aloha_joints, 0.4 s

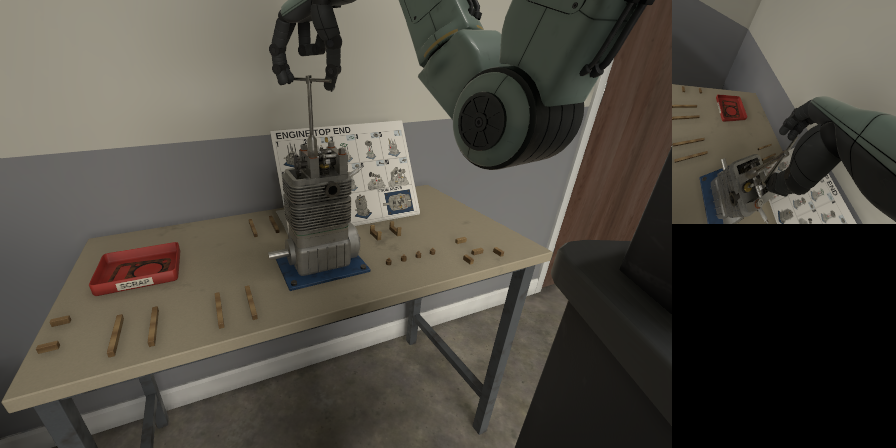R joints -32 11 131 20 -102 -23, 440 324 1181, 10 7 -99, 42 90 11, 72, tips 17 10 148, 30 101 150, 9 102 149, -13 48 79. Torso joints 830. Base. Camera -214 221 1218, 89 7 -45, 8 -100 -1
[-0.558, 0.191, 2.283, 0.346, -1.775, -0.395, 0.62, 0.017, 0.010, 0.148, 0.030, 0.101, 0.150, 0.009, 0.102, 0.149, -0.013, 0.048, 0.079, 0.830, 0.000, 0.000, 0.000]

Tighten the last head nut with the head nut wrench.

[-0.743, 0.154, 2.333, -0.105, -1.739, 0.088, 0.60, 0.021, 0.013, 0.149, 0.030, 0.101, 0.150, 0.008, 0.100, 0.150, -0.013, 0.048, 0.079, 0.830, 0.000, 0.000, 0.000]
